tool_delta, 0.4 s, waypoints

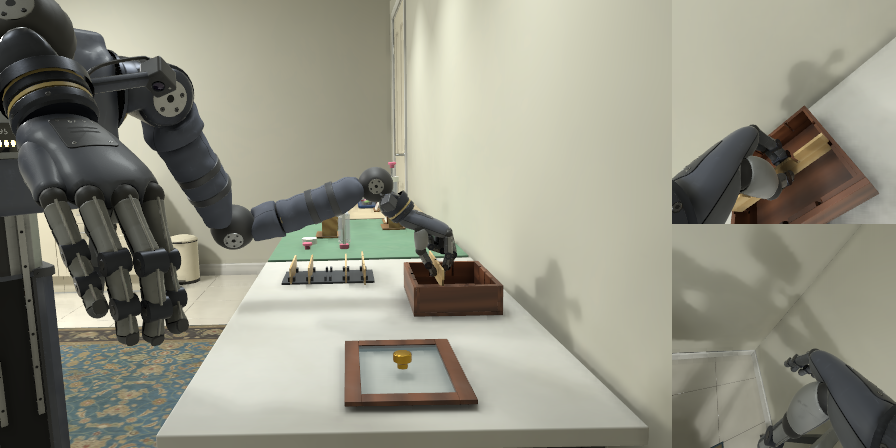R -152 110 389, 0 100 0, 71 0 -70, 96, tips 15 -12 123, 21 106 124, 4 106 125, -13 107 122, -28 104 102. L 205 278 1154, 12 99 3, -99 12 4, 0, tips 15 -40 124, 23 -54 125, 7 -54 125, -10 -43 56, -22 -42 51. Base. Camera 354, 0 15 99, 100 3 0

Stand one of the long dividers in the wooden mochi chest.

R500500500 L500499506498499499500t500491497i499505498m499505498r500500500l500500500 B500500500
